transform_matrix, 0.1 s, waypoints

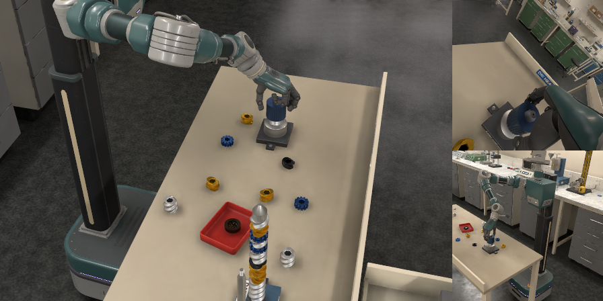R 523 22 886, 1 0 -100, 94 35 1, 64, tips 15 7 124, 23 86 126, 7 86 125, -10 40 66, -21 39 60. Base. Camera 852 -1352 1919, -25 72 -65, 95 32 -1
matrix: -0.346 0.938 0.009 0.523 0.938 0.346 0.003 0.022 0.000 0.009 -1.000 0.886; gripper: 0.064; thumb: 0.015 0.007 0.124; index: 0.023 0.086 0.126; middle: 0.007 0.086 0.125; ring: -0.010 0.040 0.066; little: -0.021 0.039 0.060
base: 0.000 0.000 0.000

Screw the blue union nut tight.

matrix: -0.466 0.885 0.015 0.525 0.885 0.466 0.015 0.022 0.007 0.020 -1.000 0.886; little: -0.022 0.039 0.059
base: 0.000 0.000 0.001
